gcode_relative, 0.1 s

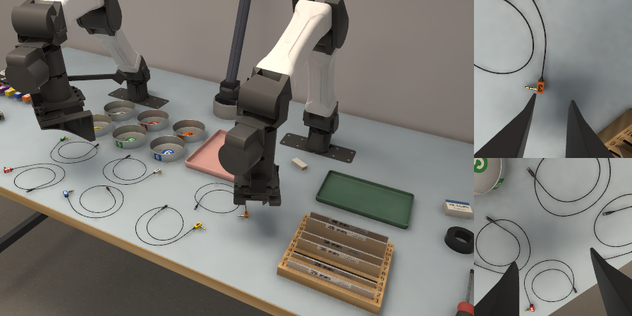R 430 -143 916, -3 0 -100, 54 84 -2, 75. L 394 257 845, 3 3 -100, -42 91 1, 35. Camera 997 488 1378, -76 -34 -56, -44 90 4

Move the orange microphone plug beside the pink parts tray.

T1 G91 G1 X1.0 Y-2.6 Z0.1 A0.0 B0.0 C-0.4 S75.0
T2 G91 G1 X0.8 Y-0.2 Z-0.3 A0.0 B-0.2 C0.2 S35.2
